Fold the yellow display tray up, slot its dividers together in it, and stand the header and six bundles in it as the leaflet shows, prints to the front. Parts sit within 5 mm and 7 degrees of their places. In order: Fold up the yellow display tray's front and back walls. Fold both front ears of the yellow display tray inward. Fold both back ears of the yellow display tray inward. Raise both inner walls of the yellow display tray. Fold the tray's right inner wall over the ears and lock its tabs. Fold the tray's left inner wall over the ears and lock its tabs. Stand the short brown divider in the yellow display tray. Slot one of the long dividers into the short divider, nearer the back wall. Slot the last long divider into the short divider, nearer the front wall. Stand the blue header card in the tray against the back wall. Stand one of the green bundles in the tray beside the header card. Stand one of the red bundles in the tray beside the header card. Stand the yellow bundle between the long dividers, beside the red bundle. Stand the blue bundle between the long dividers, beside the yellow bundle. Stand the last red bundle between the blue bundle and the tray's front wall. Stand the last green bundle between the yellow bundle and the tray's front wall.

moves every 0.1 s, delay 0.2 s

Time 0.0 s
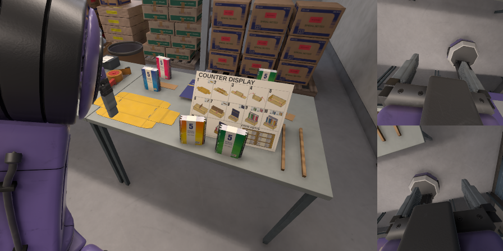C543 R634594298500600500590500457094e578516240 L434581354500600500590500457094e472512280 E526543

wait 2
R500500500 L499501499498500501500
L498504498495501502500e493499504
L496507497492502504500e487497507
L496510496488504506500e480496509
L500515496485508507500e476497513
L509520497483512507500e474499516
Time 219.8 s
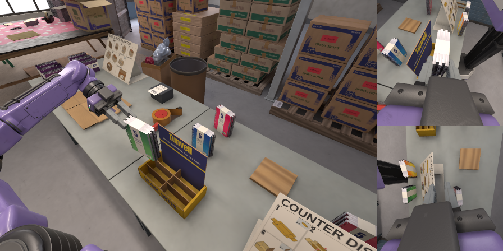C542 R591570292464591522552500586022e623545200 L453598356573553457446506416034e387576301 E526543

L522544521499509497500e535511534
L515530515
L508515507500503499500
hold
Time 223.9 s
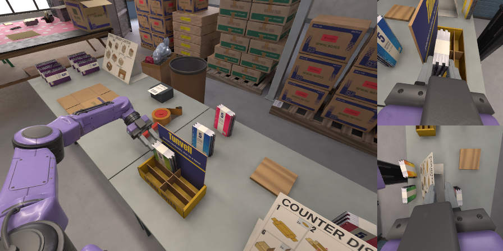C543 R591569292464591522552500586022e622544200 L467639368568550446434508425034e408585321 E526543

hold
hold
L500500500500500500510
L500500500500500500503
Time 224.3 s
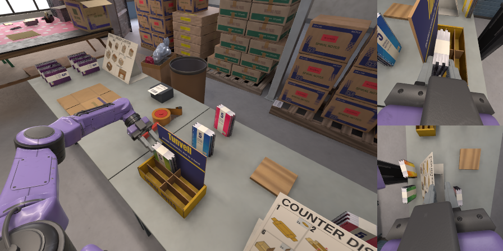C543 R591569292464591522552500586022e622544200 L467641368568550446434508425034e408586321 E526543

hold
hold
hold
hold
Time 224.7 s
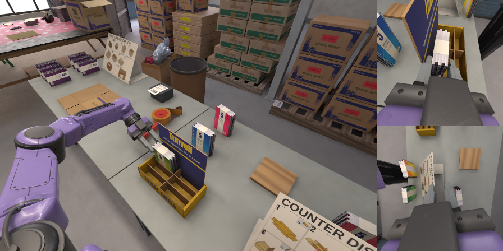C543 R591569292464591522552500586022e622544200 L467641368568550446434508425037e408586321 E526543

hold
hold
L499499500
L496496503
L491493507
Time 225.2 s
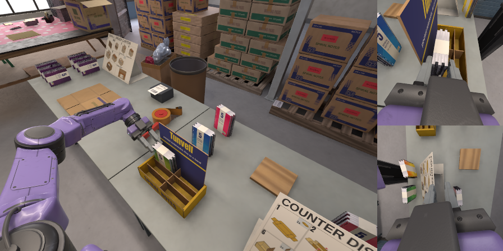C543 R591569292464591522552500586022e622544200 L467641368568550446434508425037e408586321 E526543

L486489512
L483485514
L480477516
L480466516
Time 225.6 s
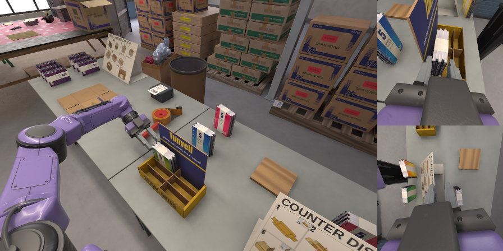C543 R591569292464591522552500586022e622544200 L464638370568550446434508425037e409585322 E526543

L486452512e501489501
L492440506
L497432502
L499430499
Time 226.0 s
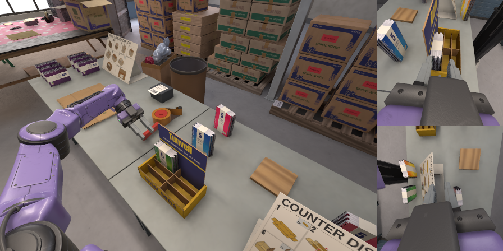C543 R591570292464591522552500586022e622545200 L458627375568550446434508425037e411583323 E526543

L500433499
L501441499
L501460500
L501479500
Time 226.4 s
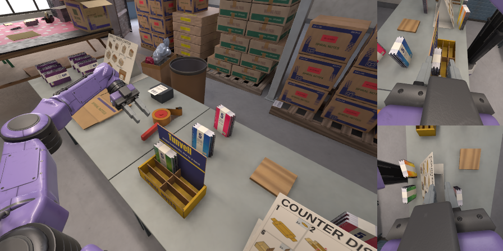C542 R591570292464591522552500586022e623545200 L458605376568550446435508425037e408576322 E526543

hold
hold
hold
hold
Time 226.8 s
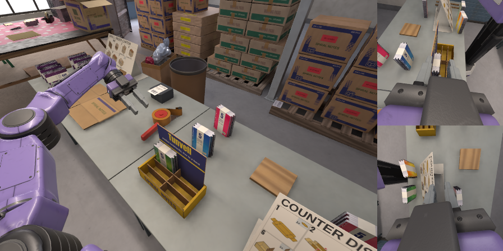C543 R591570292464591522552500586022e623545200 L458597375568550446434508425037e409572322 E526543

B500500499
B500500495
B500500489
B500500482
B500500475
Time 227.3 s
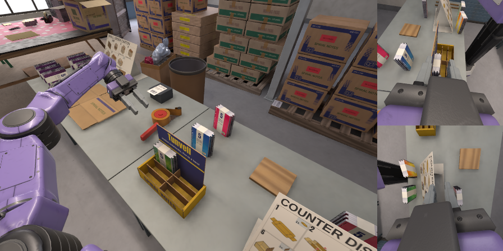C543 R591570292464591522552500586022e623545201 L458597375568550446434508425037e409572322 E526543

R501500499 B500500469
B500500464
R501500499 L501500500 B500500459
L501500500 B500500453
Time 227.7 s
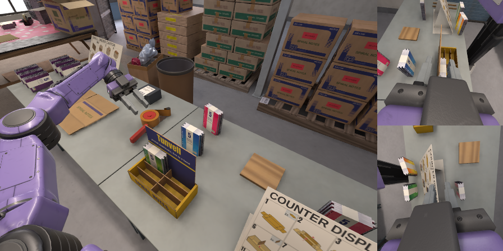C543 R591570291464591522552500586022e623545202 L458597375568550446434508425037e408572321 E526543

B500500447
R501500499 B500500442
L501499499 B500500438
L501499499 B500500434
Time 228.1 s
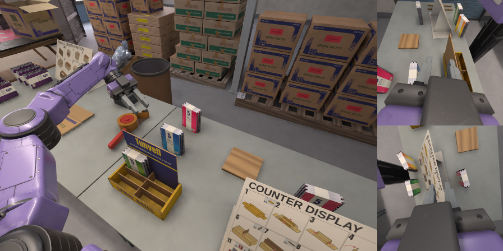C543 R591570291464591522552500586022e623545200 L458597375568550446434508425037e409572322 E526543

B500500430
B500500426
L501500500 B500500423
B500500420
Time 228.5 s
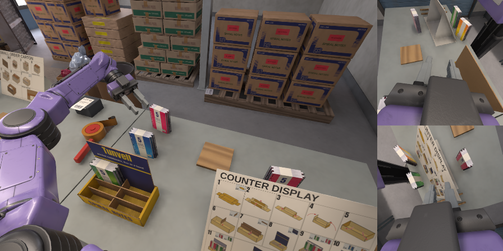C543 R591570291464591522552500586022e623545203 L458597375568550446434508425037e406572320 E526543

B500500417
B500500415
B500500413
R500500499 B500500412
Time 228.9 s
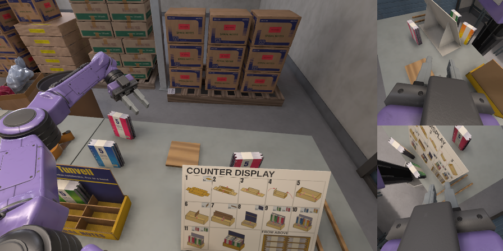C543 R591570291464591522552500586022e623545204 L459597375568550446434508425037e406572319 E526543

B500500411
B500500411
B500500410
R500499499 B500500411
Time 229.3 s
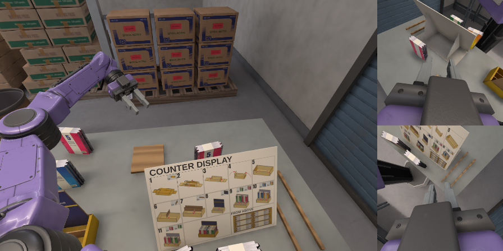C543 R591570291464591522552500586022e623545204 L459597375568550446434508425037e406572319 E526543

B500500412
B500500413
B500500415
B500500417
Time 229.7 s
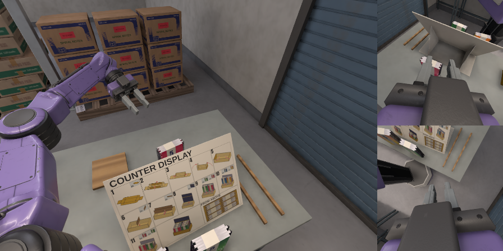C543 R591570291464591522552500586022e623545204 L458597375568550446434508425037e406572319 E526543

B500500420
B500500423
B500500427
B500500431
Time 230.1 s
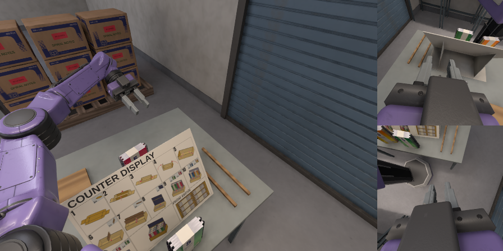C543 R591570291464591522552500586022e623545203 L459597375568550446434508425037e406572320 E526543

B500500435
B500500439
B500500444
R499500501 B500500449
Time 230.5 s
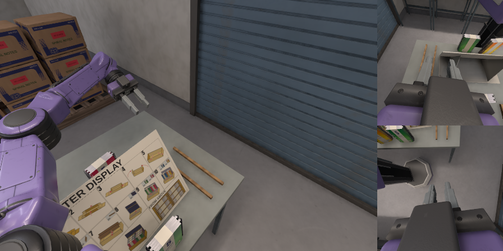C543 R591570291464591522552500586022e623545203 L459597375568550446434508425037e407572320 E526543

L499500500 B500500454
B500500459
L498500500 B500500465
B500500472
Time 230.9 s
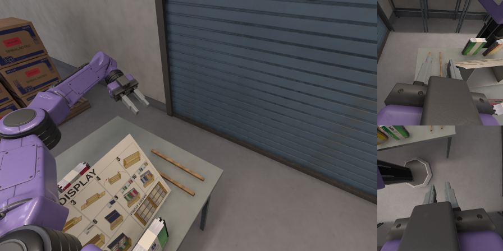C543 R591570291464591522552500586022e623545202 L458597375568550446434508425037e408572321 E526543

B500500478
B500500483
R499500501 L498500500 B500500489
hold
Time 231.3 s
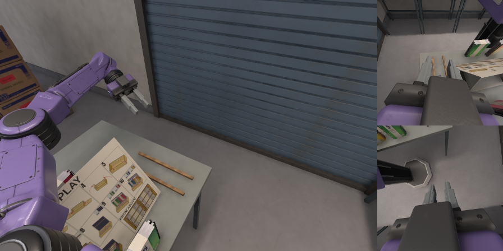C543 R591570291464591522552500586022e623545201 L458597375568550446434508425037e408572322 E526543

B494500500
B484500501
B472500500
L498497495 B461500500
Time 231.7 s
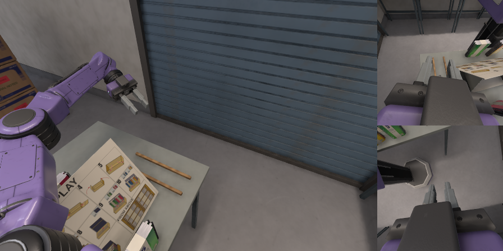C543 R591570291464591521552501586022e622544200 L458597375568550446434508425037e409572322 E526543

B451500500
B443500501
B437500500
B433500500
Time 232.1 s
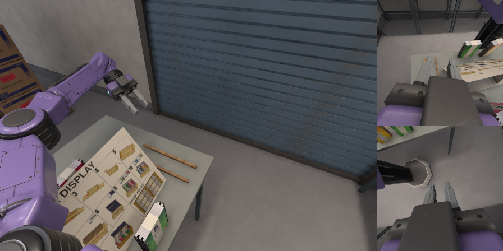C543 R591570292464591521552500586022e624545203 L458597375568550446434508425037e410572325 E526543

B432500500
B432500500
B435500500
B439500500
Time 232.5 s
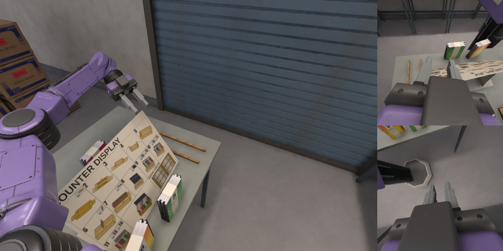C542 R591570292464591522552500586022e624545204 L458597375568550446434508425037e411572325 E526543

B446500500
B455500500
B465500500
B476500500
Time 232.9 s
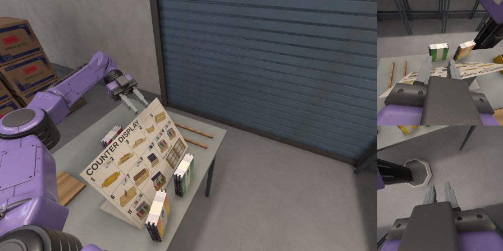C542 R591570292464591522552500586022e624545203 L458597376568550446434508425037e410573325 E526543

B488500500
B497500504
B501500513
L501501502 B501500525
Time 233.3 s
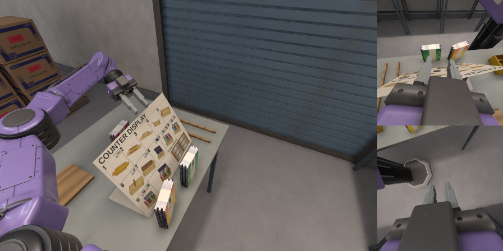C542 R591570292464591522552500586022e623545201 L458597376568550446434508425037e409573323 E526543

L498500500 B500500537
R497498499 B500500548
L497499498 B500500558
R499500501 L498500500 B500500566
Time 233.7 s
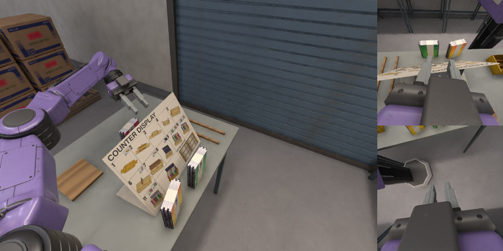C543 R591570292464591522552500586022e622545198 L458597375568550446434508425037e410572324 E526543

B500500572
L499500500 B500500576
B500500580
R498499500 B500500581
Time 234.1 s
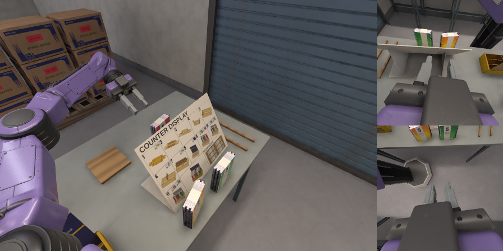C543 R591570292464591522552500586022e622544197 L457597375568550446434508425037e411572324 E526543

B500500581
B500500578
B500500574
R501500499 B500500568
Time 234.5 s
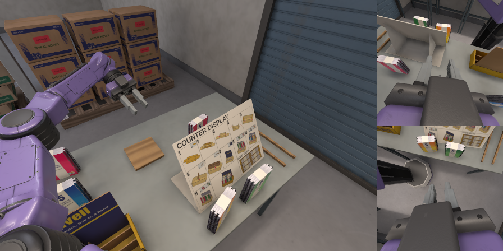C543 R591570292464591522552500586022e622544197 L457597375568550446434508425037e412572324 E526543

B500500560
B500500551
R501500499 B500500541
L502500500 B500500530
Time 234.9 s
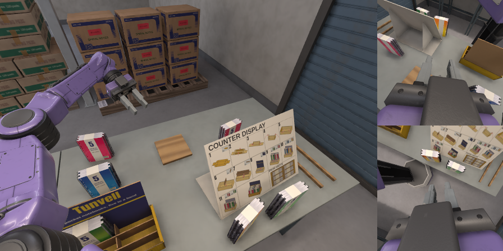C543 R591570292464591522552500586022e622544198 L457597375568550446434508425037e411572323 E526543

R501500499 B500500518
R501500498
R502500498 L503499499
hold
